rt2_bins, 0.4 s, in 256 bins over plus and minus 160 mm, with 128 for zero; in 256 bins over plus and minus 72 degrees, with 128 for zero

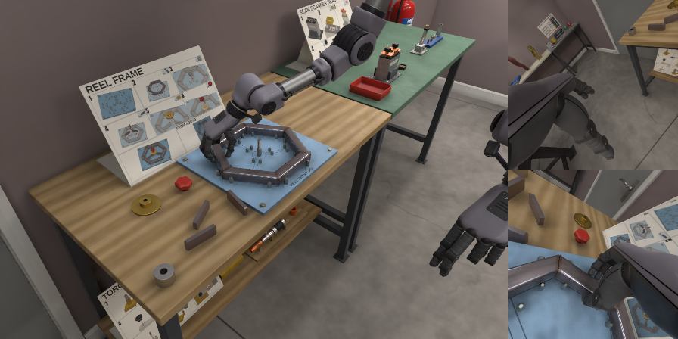R 563 -343 891, 0 0 -100, 98 -22 0, 35, tips 15 22 124, 23 72 125, 5 72 126, -11 40 66, -27 38 59. L 416 312 1035, 0 0 -100, -100 0 0, 96, tips 15 12 123, 26 -105 124, 5 -106 125, -11 -40 77, -27 -37 78. Base. Camera 951 479 1546, -42 -67 -62, -85 52 1

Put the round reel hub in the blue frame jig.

0 128 128 133 128 128 128 161 128 127 128 128 128 128 128 128 128 128 128 128 128 128 128 127 129 131 128 128 128 0 128 126 129 128 130 129 128 130 128 128 127 125 128 128 126 128 128 128
